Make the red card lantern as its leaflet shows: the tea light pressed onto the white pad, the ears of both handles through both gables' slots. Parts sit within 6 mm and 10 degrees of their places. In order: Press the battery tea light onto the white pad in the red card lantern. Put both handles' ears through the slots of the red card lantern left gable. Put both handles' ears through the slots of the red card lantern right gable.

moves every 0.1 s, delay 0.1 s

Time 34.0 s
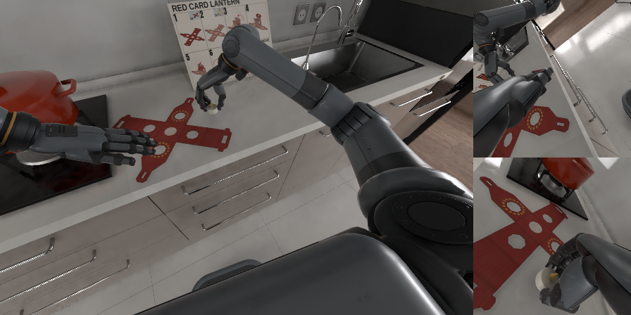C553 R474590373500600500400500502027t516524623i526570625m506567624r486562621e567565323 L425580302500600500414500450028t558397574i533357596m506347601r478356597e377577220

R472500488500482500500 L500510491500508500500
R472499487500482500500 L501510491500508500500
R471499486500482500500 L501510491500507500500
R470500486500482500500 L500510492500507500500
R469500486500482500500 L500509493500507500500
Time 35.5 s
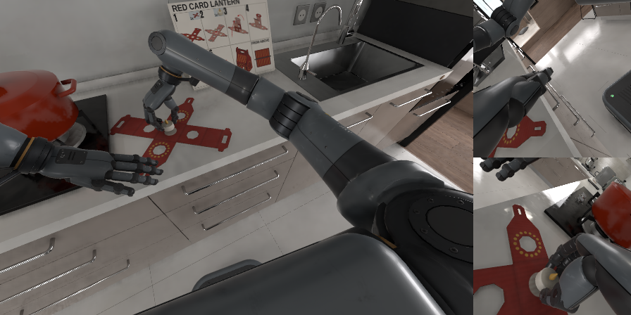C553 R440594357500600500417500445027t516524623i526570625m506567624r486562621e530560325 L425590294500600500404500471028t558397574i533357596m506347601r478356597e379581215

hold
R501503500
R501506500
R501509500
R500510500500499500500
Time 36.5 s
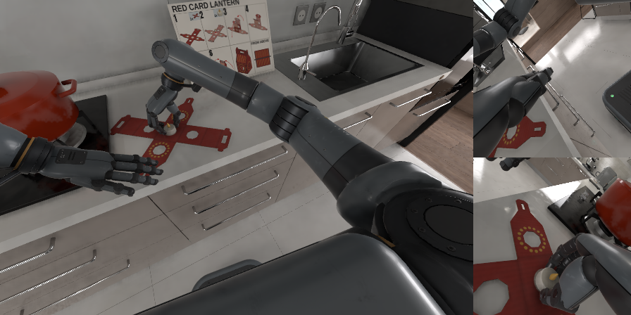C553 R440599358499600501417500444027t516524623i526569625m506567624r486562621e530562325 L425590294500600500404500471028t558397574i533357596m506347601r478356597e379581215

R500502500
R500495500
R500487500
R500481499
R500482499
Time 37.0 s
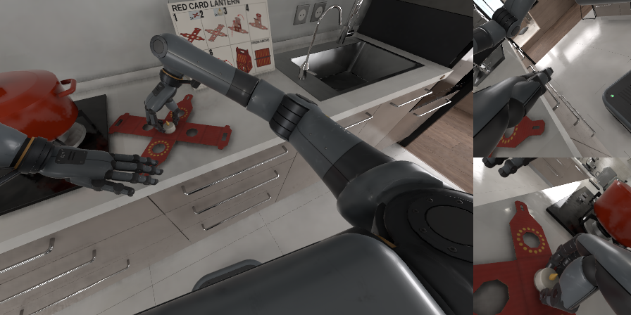C553 R440595357500600500417500444027t516524623i526569625m506567624r486562621e530561325 L425590294500600500404500471028t558397574i533357596m506347601r478356597e379581214

R500490500
hold
hold
Rt504520495
hold
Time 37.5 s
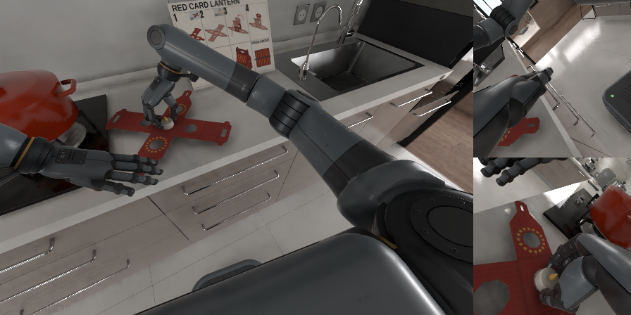C553 R440592357500600500417500444027t516524623i526569625m506567624r486562621e530559325 L425590294500600500404500471028t558397574i533357596m506347601r478356597e379581215

R506500497500503500500 L502500500500501500500
R515500494499508500500 L504501500
R524501492499513501500 L508501501
R529501491499516502500 L510501501
R532502490499518502500 L511501501500501500500
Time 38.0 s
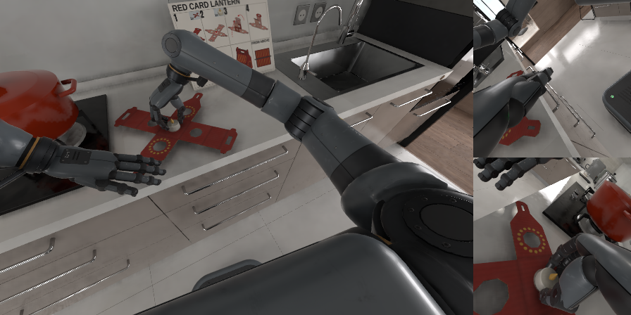C553 R447592355499600500410499457027t516524623i526570625m506567624r486562621e540563326 L428590294500600500404500472028t558397574i533357596m506347601r478356597e379582215

R531502490499519501500e547510494 L511502502
R529503492499519500500 L512502502500501500500
R527502496499518500500 L513502502500501500500
R525502501499518501500 L513502501500501500500
R524502506499518501500 L512502502500501500500
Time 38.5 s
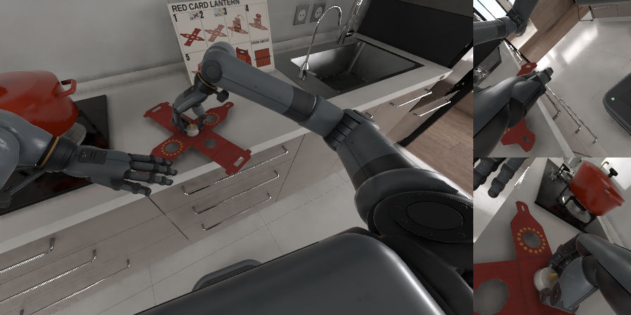C553 R463593351498600499400498490027t516524623i526570625m506567624r486562621e564569323 L434591296500600500404500474028t558397574i533357596m506347601r478356597e379582219

R524503511500519500500 L512502502
R523503514500519499500 L512502502500501500500
R521504515500517500500 L511502502
R517504513500513500500 L511502501500501499500
R511506509500509500500 L511502501
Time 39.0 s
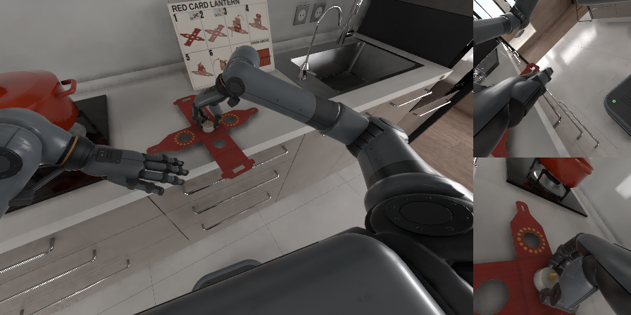C553 R475595358497600500403497524027t516524623i526570625m506567624r486562621e577571318 L440593297499600500403499475028t558397574i533357596m506347601r478356597e380583223

R505507504 L509501501500501500500
R501508501 L507501501
R500509500 L505501501
R500507500 L504500500
L502500500
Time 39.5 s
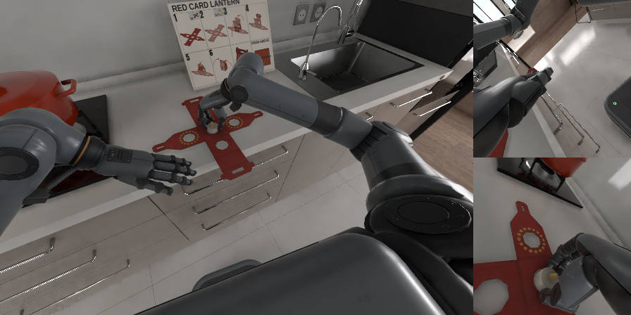C553 R477599359497600500404497529027t516524623i526569625m506567624r486562621e579572316 L444593297500600499403500476028t558397574i533357596m506347601r478356597e380583226

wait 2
Rt503518495i499489497
Rt503517496i499490498
Rt502505501i500501502m500503501r500495497
Rt501489502i502520502m500518502r501481482
Rt500473501i503528500m500527503r501476461
Rt500466498i503527497m500529500r500485453
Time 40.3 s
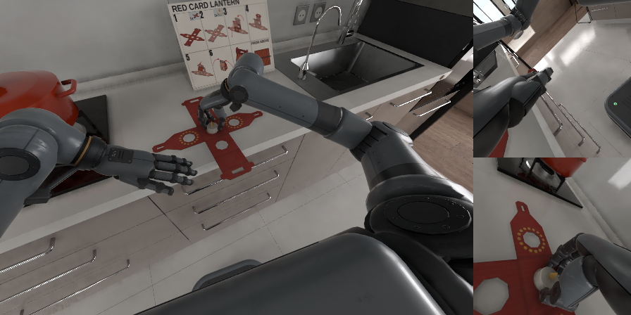C553 R477599359497600500404497529033t517524625i526575627m506572625r487554616e579572316 L445593297500600500403500476028t558397574i533357596m506347601r478356597e380583226

Rt500473497m500520499r500496469
Rt500484497i501509498m500511499r499502485
Rt500488496i500504499m500511498r500502495
Rt500494498i500503499m500509498r500501497
R499498499t500499500m500505499 L501501500
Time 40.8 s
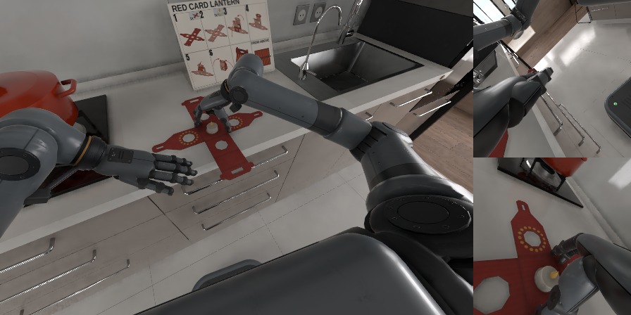C553 R477599359497600500404497529096t517488622i529605624m506604625r487540568e579572316 L445593297500600500403500476028t558397574i533357596m506347601r478356597e380583226

R500488499500496500500m500499500 L505506498500501500500
R501478500500492500500i500501500 L510513497
R502481504501488500500 L513519497501502500500
R504491507502486499500 L514523498e507512497
R509498514503484499500 L513524500
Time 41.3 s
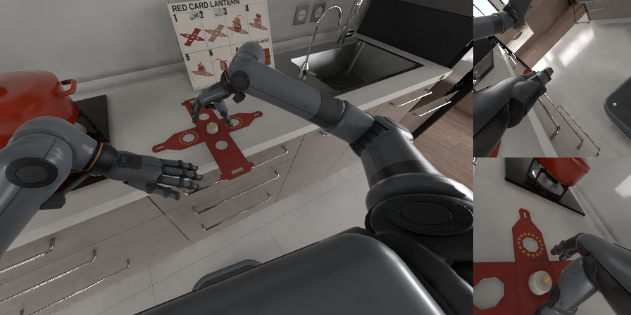C553 R477593360497600500402497519096t517487622i529607623m506607624r487540567e578569318 L448598297500600500402500478028t558397574i533357596m506347601r478356597e381585225

R513499522505483500500 L510523502
R516500526507483500500 L508524503
R518500528508483499500 L507527502
R518500529507483499500 L507525503
R516500528506483499500 L508520504
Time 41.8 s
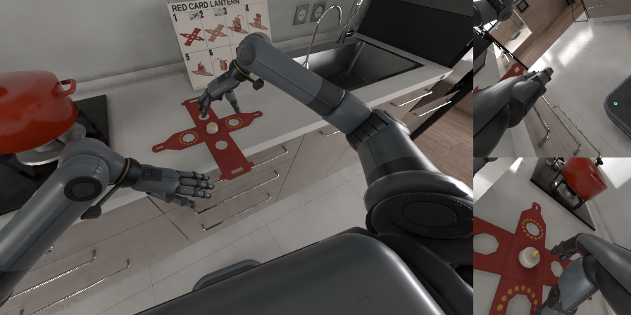C553 R484592372497599510401498487096t517487622i529606623m506607624r487540567e576567320 L454612298500600500402500478028t558397574i533357596m506347601r478356597e385590224

R512501523505485500500 L512511506
R508503517503488500500 L516504509
R504510512502491500500 L520500511
R501516508501493500500 L522500512
R501519505500495499500 L520500510
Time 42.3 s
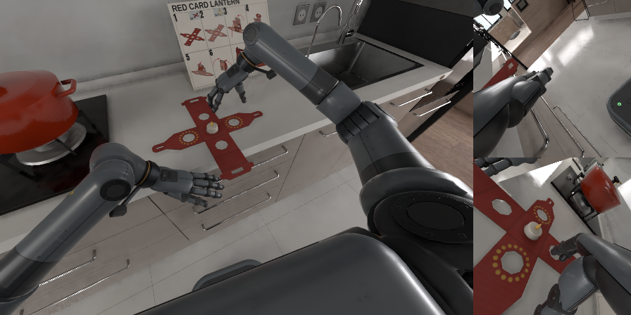C553 R490594383493598516407499462096t517487622i529606623m506607624r487540567e569565323 L461618302500600500402500478028t558397574i533357596m506347601r478356597e388594230

R501516503500496499500 L516499508
R500509501 L508499504
hold
L500500501
R500504500 L500500501
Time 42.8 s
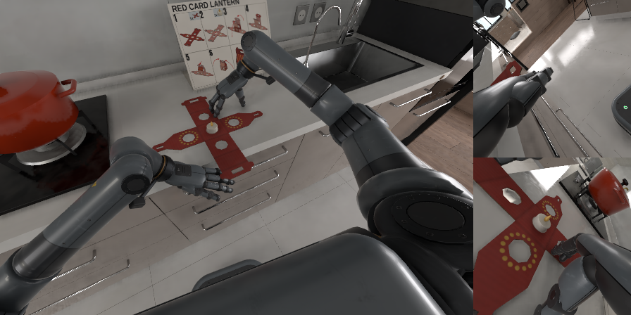C553 R490600385492598516410499457096t517487622i529607623m506607624r487540567e567566323 L468618305500600500402500478028t558397574i533357596m506347601r478356597e391595236

hold
hold
Ri500499501 L500486500500499500500
L501472499500498500500
Rm500500501 L502461499499497500500
Ri500498501 L501456501499495500500
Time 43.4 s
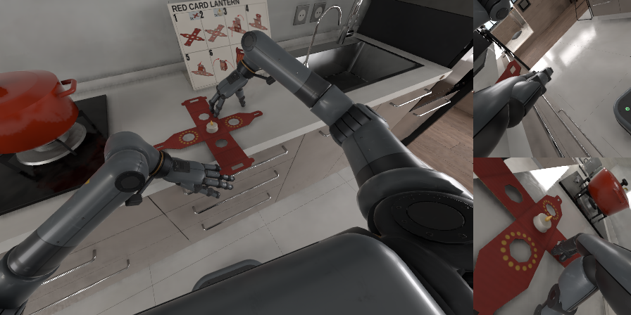C553 R490600385491598515410499457096t517487622i529607623m506607624r487540567e567566323 L468612305500600501403500477028t558397574i533357596m506347601r478356597e391594238

Ri500497501 L499452505500495500500
L497450509500495500500e502485526
Ri500498501 L495451514499494500500
Ri500497501 L493453518499494500500
Ri500498501 L490456523500494500500
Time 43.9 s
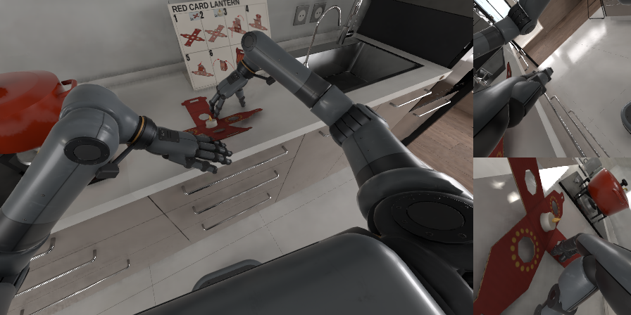C553 R490600385491598516410499457096t517487622i529606623m506607625r487540567e567566323 L467586309500600500406500467028t558397574i533357596m506347601r478356597e391586251

L487459528500493500500
L485463533500493500500
L484467537500494500500
Ri500499500 L482475540500496500500
L480481543501497500500
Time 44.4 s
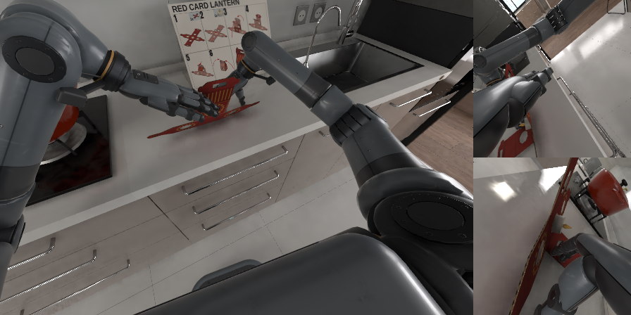C553 R490600385491598516410499457096t517487622i529606624m506607625r487540567e567566323 L460564324500600499410500456028t558397574i533357596m506347601r478356597e392573265

L478488545
Rm500501500 L477495547501499501500
Ri500501499 L477500547
Ri500502499 L477504546
Rm500502499 L478514544501498500500
